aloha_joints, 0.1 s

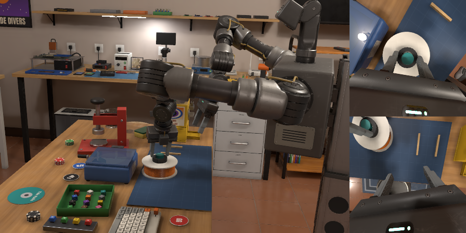R joints 117 14 -115 133 -60 -12 -10, 442 -89 154, 31 14 -94, 55 -83 5, 80. L joints 101 24 -113 108 -52 -6 -61, 534 94 86, 20 -28 -94, -81 -59 0, 50. Torso joints 671. Camera -10 1337 643, 35 -89 -29, -93 -37 3
[1.757, 0.411, -1.975, 1.889, -0.904, -0.106, -1.063, 0.45, 2.040, 0.246, -2.008, 2.313, -1.039, -0.212, -0.166, 0.73, 0.671]

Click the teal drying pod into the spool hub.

[1.771, 0.414, -1.968, 1.898, -0.913, -0.095, -1.053, 0.45, 2.040, 0.246, -2.008, 2.313, -1.039, -0.212, -0.166, 0.73, 0.671]
